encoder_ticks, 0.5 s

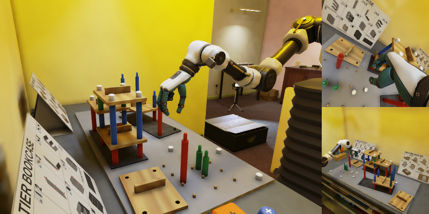R joints 49 6 65 -5 -79 14, 665 -310 217, -1 0 -100, 95 -30 -1, 30, tips 15 24 125, 24 70 126, 6 70 125, -10 40 66, -22 39 60. Torso joints 447. Base. Camera 1134 235 450, -58 -76 -30, -80 61 1
2609,2112,2789,1990,1151,2205,30,15,24,125,24,70,126,6,70,125,-10,40,66,-22,39,60,447,0,0,2048

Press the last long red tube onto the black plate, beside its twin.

2687,1981,2613,1851,1234,2307,30,15,24,125,24,70,126,6,70,125,-10,40,66,-21,39,60,447,0,0,2048
